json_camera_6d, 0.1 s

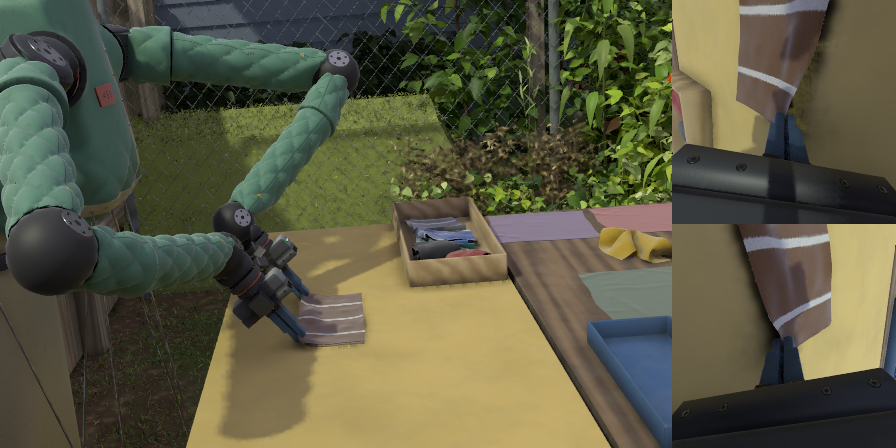R -73 207 1723, 68 71 20, 74 -65 -18, 2. L -73 145 1938, 68 71 20, -74 65 19, 2. Base. Camera 679, -8 -96 -27
{"right": {"position": [-0.073, 0.207, 1.723], "rotation": [0.001, -0.267, 0.964, 0.737, -0.651, -0.181], "gripper": 0.002}, "left": {"position": [-0.073, 0.145, 1.938], "rotation": [-0.005, 0.274, -0.962, -0.738, 0.648, 0.189], "gripper": 0.002}, "base": [0.000, 0.000, 0.000]}

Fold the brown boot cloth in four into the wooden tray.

{"right": {"position": [-0.079, 0.205, 1.722], "rotation": [0.001, -0.268, 0.963, 0.738, -0.650, -0.181], "gripper": 0.020}, "left": {"position": [-0.079, 0.143, 1.937], "rotation": [-0.005, 0.274, -0.962, -0.737, 0.649, 0.189], "gripper": 0.020}, "base": [0.000, 0.000, 0.000]}
